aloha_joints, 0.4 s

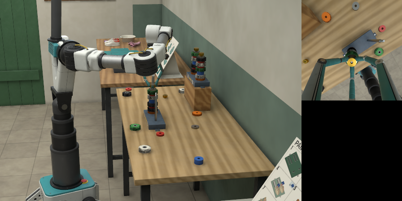R joints 98 55 -80 109 -84 101 46, 464 -203 190, 0 0 -100, -99 -14 0, 23, tips 0 -17 198, 15 10 199, -14 10 199. Torso joints 302. Base. Camera -484 -2219 917, 40 85 -34, 91 -42 0
[1.706, 0.967, -1.402, 1.900, -1.468, 1.768, 0.808, 0.13, 0.000, -0.017, 0.198, 0.015, 0.010, 0.199, -0.014, 0.010, 0.199, 0.302, 0.000, 0.000, 0.000]

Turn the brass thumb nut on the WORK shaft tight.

[1.736, 0.971, -1.439, 1.901, -1.457, 1.748, 1.957, 0.05, 0.000, -0.002, 0.193, -0.003, -0.002, 0.191, 0.003, -0.005, 0.191, 0.302, 0.000, 0.000, 0.000]
